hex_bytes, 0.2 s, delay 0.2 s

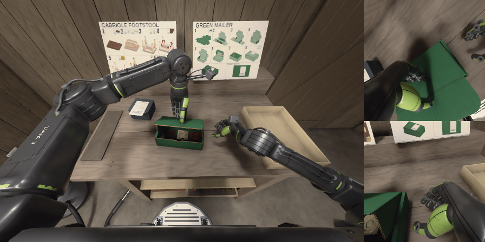R 162 464 344, -56 78 27, 43 0 90, 40, tips 16 19 125, 21 74 125, 4 74 125, -12 75 121, -28 77 109. L 2 381 343, -6 80 -60, -8 -60 -79, 42, tips 16 -28 126, 20 -81 128, 4 -90 125, -12 -96 122, -28 -97 106. Base. Head 0 49. Camera 1409, 0 75 66, 100 0 0

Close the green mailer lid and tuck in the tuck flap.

8008008008008008009308008008008008008008008008008008008008008008008087FA7FA7DF8008032608037F07FC7F680F80A8007E97F5800800800800800800800800800800800
